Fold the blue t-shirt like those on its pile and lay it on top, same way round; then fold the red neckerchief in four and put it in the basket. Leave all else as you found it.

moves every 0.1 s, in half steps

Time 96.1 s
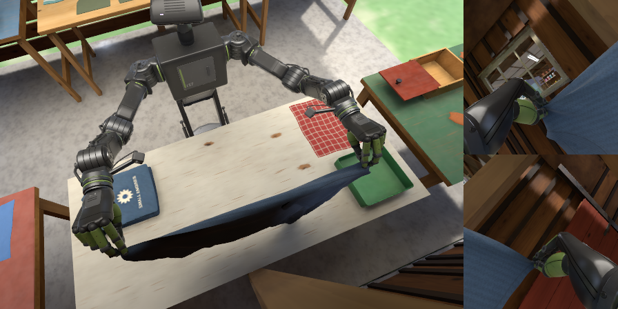C564 R437628257529555422520417448000t516541624i524549625m506544623r490543556l478542551e391671359 L587648314527564428477577560000t515463625i525451625m506449625r490457556l478458551e558683423

R502484493492500496500 L505486496493500498500
L503492500
R500496503
L503498503499498498500
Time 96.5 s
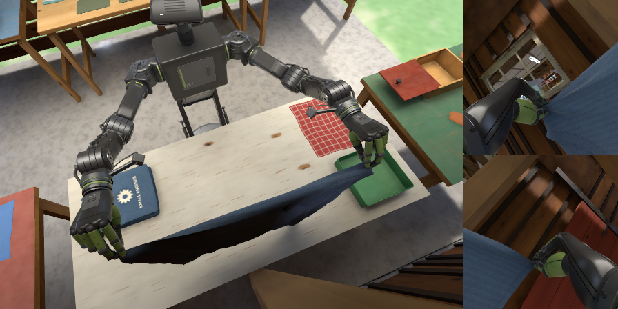C564 R437627256530553421519415450000t516541624i524549625m506544623r490543556l478542551e393670359 L588647313528562427478578558000t515463625i525451625m506449625r490457556l478458551e558682422

hold
hold
hold
hold
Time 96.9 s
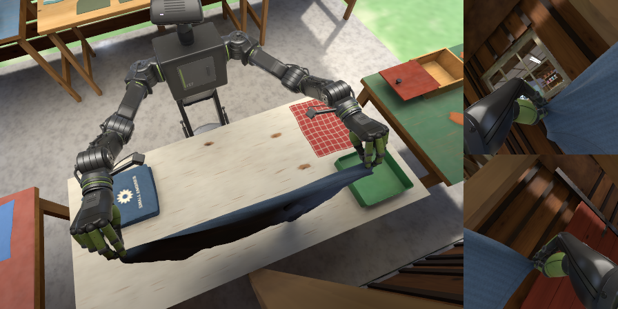C564 R437627256530553421519415450000t516541624i524549625m506544623r490543556l478542551e393670359 L588647313528562427478579558000t515463625i525451625m506449625r490457556l478458551e558682422

hold
hold
hold
hold
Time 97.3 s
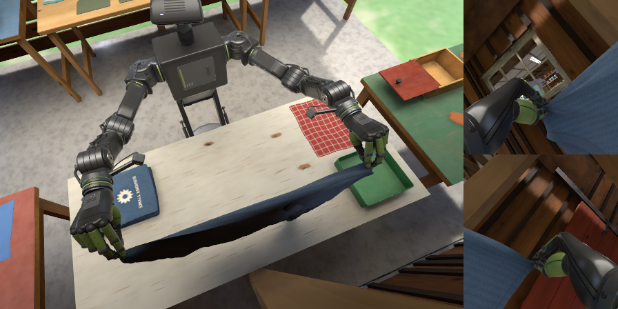C564 R437627256530553421519415450000t516541624i524549625m506544623r490543556l478542551e393670359 L588647313528562427478579558000t515463625i525451625m506449625r490457556l478458551e557682422

hold
hold
hold
hold
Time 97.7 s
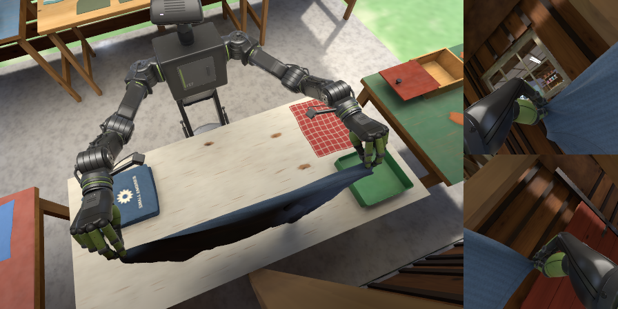C564 R437627256530553421519415450000t516541624i524549625m506544623r490543556l478542551e393670359 L588647313528562427478579558000t515463625i525451625m506449625r490457556l478458551e557682422

hold
hold
hold
hold
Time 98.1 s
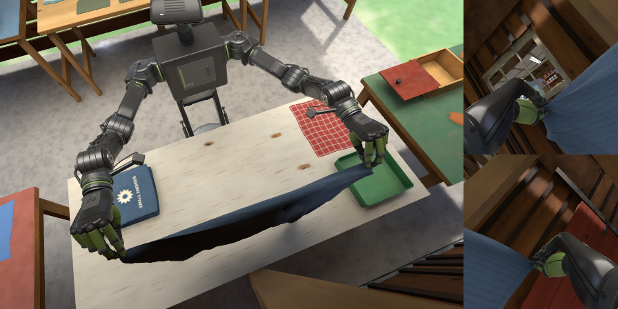C564 R437627256530553421519415450000t516541624i524549625m506544623r490543556l478542551e393670359 L588647313528562427478579558000t515463625i525451625m506449625r490457556l478458551e557682422

hold
hold
hold
hold
R496502508500500500500 L498504510
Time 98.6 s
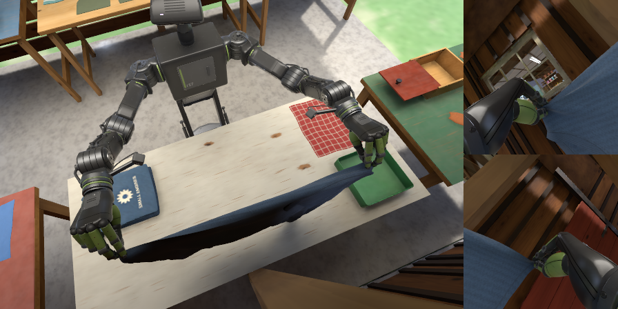C564 R437627256530553421519415450000t516541624i524549625m506544623r490543556l478542551e393670359 L588647313528562427478579558000t515463625i525451625m506449626r490457556l478458551e557682422

R494506515503500500500 L494506515501500502500
R490510522504500502500 L495510522504500502500
R489510527505500503500e473512502 L492512528506502500500
R487516532508500504500 L489516533507502502500
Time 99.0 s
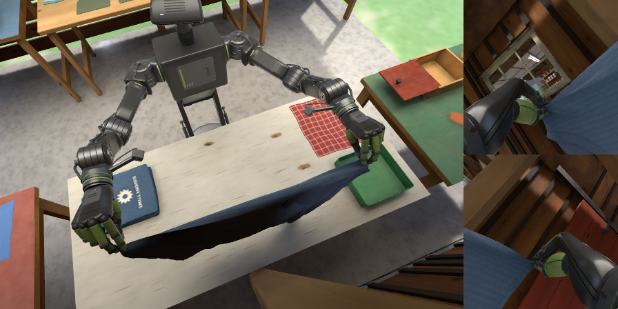C564 R436629260529556422520417448000t516541624i524549625m506544623r490543556l478542551e389673359 L586649317527564428477577560000t515463625i525451625m506449625r490457556l478458551e560685425

R486520536510500502500 L488520536508500504500
R484526540510500502500 L488526542508500504500e523518530
R482530541511500504500 L486532543508500504500
R482534544511498504500 L485536544510500505500
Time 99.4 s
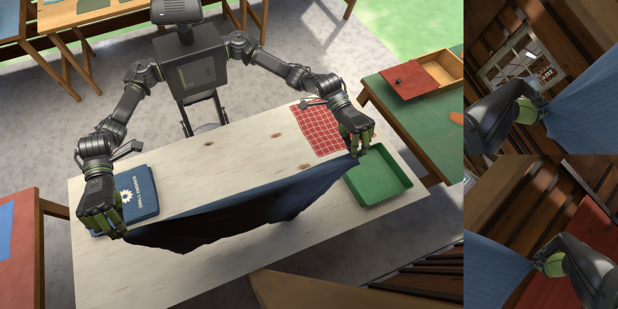C564 R433634267528562427522422442000t516541624i525549625m506544623r490543556l478542551e381678359 L583654325526568432476573564000t515464625i525451625m506449625r490457556l478458551e564690431

R482538544511498504500 L485540544511500504500
R484542543511500504500 L485542544511500504500
R484544543512500505500 L486542543511500504500
R484544540512500505500 L486544543511500504500
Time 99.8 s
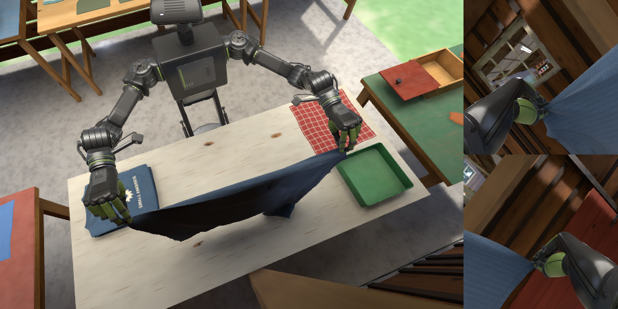C564 R430643276526569432524427436000t516541624i525549625m506544623r490543556l478542551e374684361 L580663334524574437474567569000t515464625i525451625m506449625r490457556l478458551e568695438

R482546541512500505500 L486546543512500505500
R484546543511500504500 L486548543512500505500
R484546540511500504500 L485546541511500504500
R484546540512500505500 L485544541511500504500
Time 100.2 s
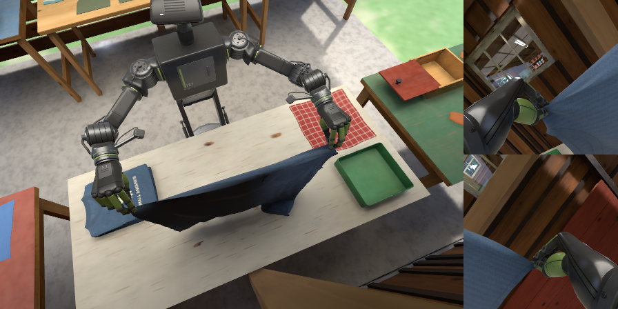C564 R426653285524575438526434430000t516541624i525549625m506544623r490543556l478542551e366689364 L577673342522580444472560575000t515464625i525451625m506449625r490457556l478458551e571700445

R485544541512500505500 L486544543512500505500
R484544543514500504500 L486544543512500505500
R484542543515500506500i492479489 L485544541512500505500
R482542541515498506500e464502520 L484544543512500505500
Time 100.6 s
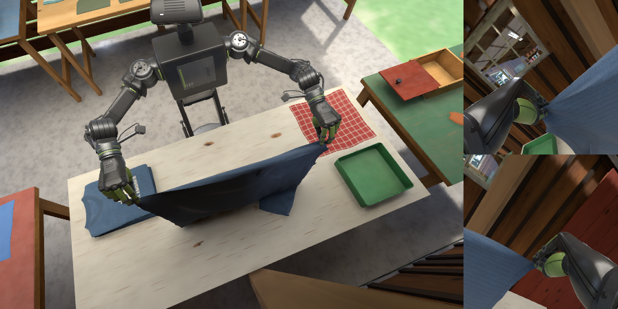C564 R423663293521581445529442424000t516542624i525549626m506544623r490543556l478542551e360692367 L573683351519585450470553579000t515464625i525451625m506449625r490457556l478458551e573703452

R484544540515498506500e467502520 L486542543512500505500e511504538
R484542543515500506500 L486542543511500504500
R484542543515500506500 L486544543512500505500
R485544541515500506500 L486544543514500504500
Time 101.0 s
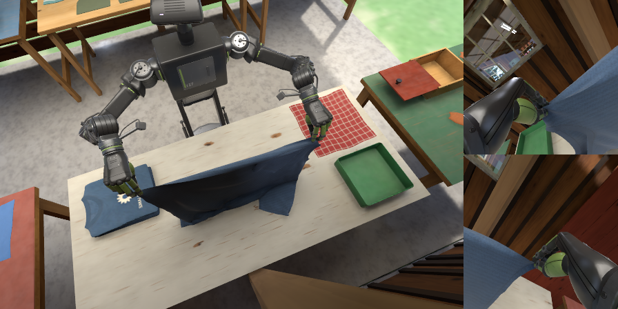C564 R420672302518587454531451419000t517542624i525550626m506544623r490543556l478542551e353693372 L570692360516589458468545583000t515464625i525451625m506449625r490457556l478458551e575704461

R485544541514500507500 L485542541514500504500
R484544543514500507500 L484544543512500505500
R482544541515500506500 L484544543512500505500
R484542540515500506500 L485542541512500505500
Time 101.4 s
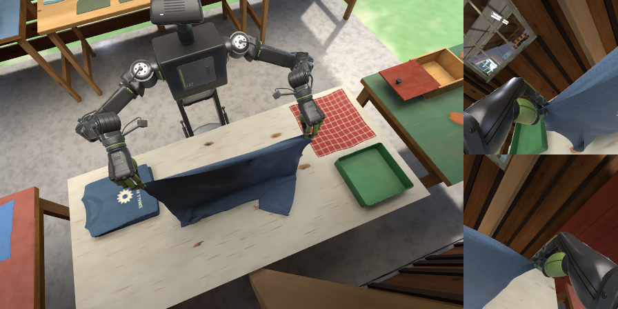C564 R416682311514592463533461414000t517542624i525550626m506544623r490543556l478542551e347695376 L567702368513593466467536587000t515464625i525451625m506449625r490457556l478458551e576705468

R485540539515500506500 L487540540511500504500
R487538534514500504500 L488538536511500504500
R487532532511500504500 L490532532511500504500
R489528527508500504500 L490528529508500504500
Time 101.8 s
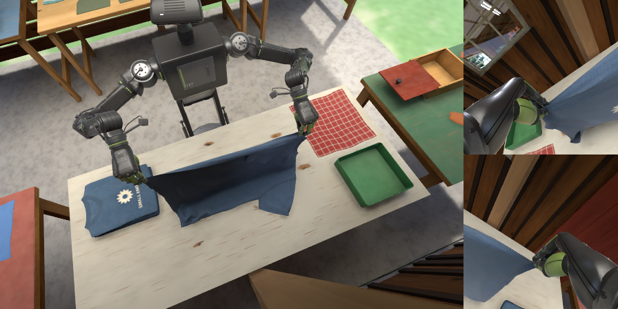C564 R413690318511595472534470411000t517542624i525550626m506544623r490543556l478542551e343695380 L564710376510596473466529590000t515464625i525451625m506449625r490457556l478458551e576705475

R491522523508500504500 L492524525507500502500
R494518518 L494518518
R495514512504500502500 L496514514504500502500
hold
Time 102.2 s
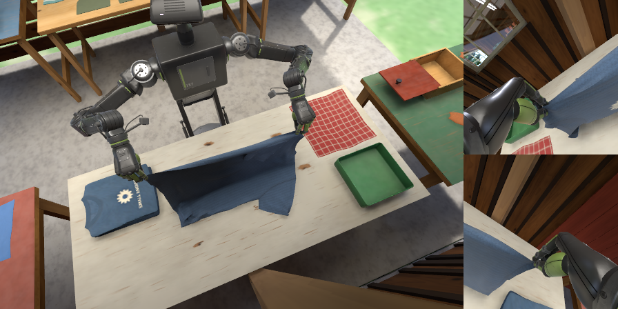C564 R412693322509597476534474410000t517542624i525550626m506544623r490543556l478542551e341695383 L563714380509597476465525590000t515464625i525451625m506449625r490457556l478458551e576704479

R498504504
hold
hold
hold
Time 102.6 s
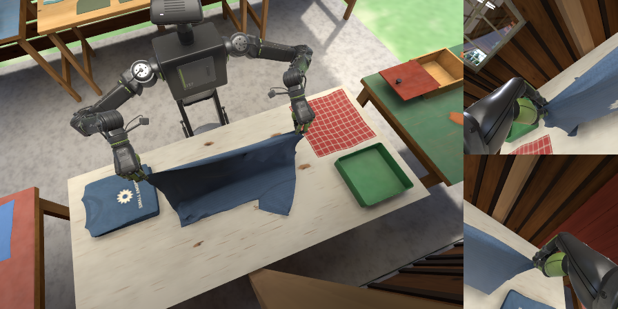C564 R412694322509597476534475409000t517542624i525550626m506544623r490543556l478542551e340695383 L563714380508597477465525591000t515464625i525451625m506449625r490457556l478458551e576704479

R500502500 L500502500 B499500500
R502502499 L502502499 B498500500
R502500496 L502500496 B497500500
R502500493 L503500495 B495500500
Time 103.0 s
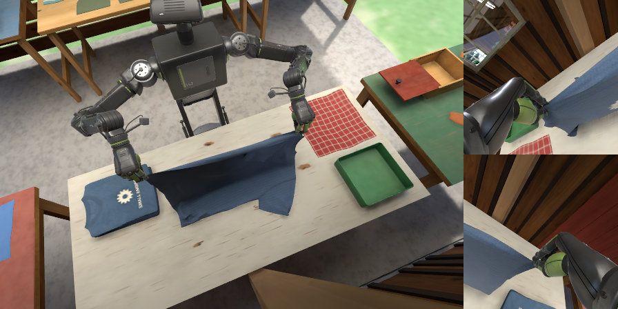C564 R412694322509597477534475409000t517542624i525550626m506544623r490543556l478542551e341695383 L563714380508597477465525591000t515464625i525451625m506449625r490457556l478458551e576704479

R502502490 L505502490 B493500500
R502500490 L507500489 B492500500
R504498486 L507500486 B492500500
R506500482 L507500484 B491500500
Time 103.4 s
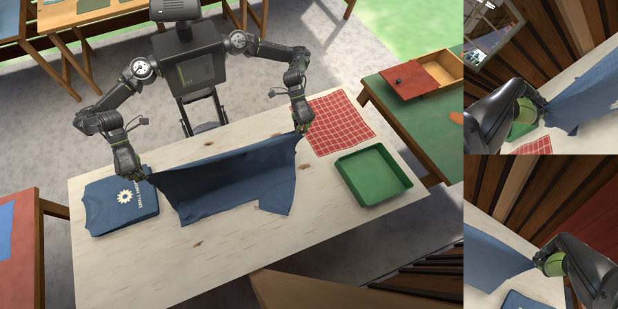C564 R412694322509597477534475409000t517542624i525550626m506544623r490543556l478542551e342696384 L563714380508597477465524591000t515464625i525451625m506449625r490457556l478458551e574705479

R507502481 L507502481 B489500500
R507500481 L509500479 B488500500
R507498481 L509500479 B487500500
R508500478500500500500 L510500478 B486500500
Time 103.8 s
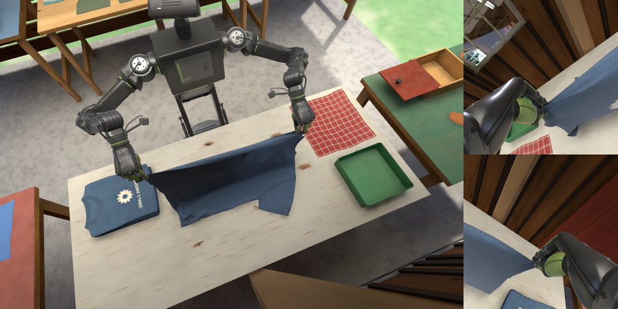C564 R412694322509597477534475409000t517542624i525550626m506544623r490543556l478542551e344697386 L563714380508597477465524591000t515464625i525451625m506449625r490457556l478458551e572707479

R509500474 L511500475 B485500500
R509500474 L511500475 B485500500
R509500474 L512500474 B485500500
R510500471 L511502473 B484500500
